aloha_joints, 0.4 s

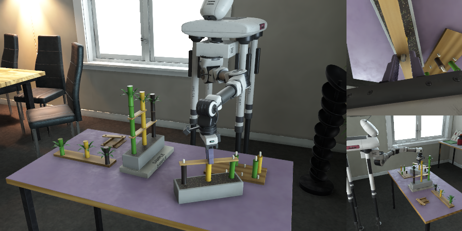R joints -47 99 103 59 80 87 45, 856 227 165, -5 8 -100, -82 -57 0, 24. Torso joints 683. Base. Camera 1891 588 761, -84 -43 -35, -45 89 -1
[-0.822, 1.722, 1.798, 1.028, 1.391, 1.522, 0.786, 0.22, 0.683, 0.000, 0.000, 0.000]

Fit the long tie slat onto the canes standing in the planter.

[-0.880, 1.733, 1.785, 1.141, 1.414, 1.494, 0.996, 0.00, 0.683, 0.000, 0.000, 0.000]
